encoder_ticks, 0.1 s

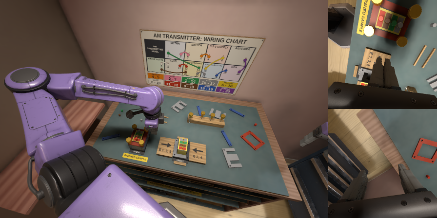R joints 103 26 56 41 -31 -97 39, 670 -320 162, 0 0 -100, 0 100 0, 69. L joints 150 75 26 137 -57 -92 23, 355 274 148, 1 0 -100, 85 52 0, 6. Torso joints 764. Base. Head 36 48. Camera 114 47 663, 54 39 -74, 58 -81 0
3217,2341,2685,2516,1694,940,2494,69,3753,2898,2349,3612,1396,1005,2307,6,764,0,0,2048,2454,2593

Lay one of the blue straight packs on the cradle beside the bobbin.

3218,2340,2685,2514,1694,940,2494,69,3755,3196,2386,3633,1408,690,2399,19,763,0,0,2048,2454,2593
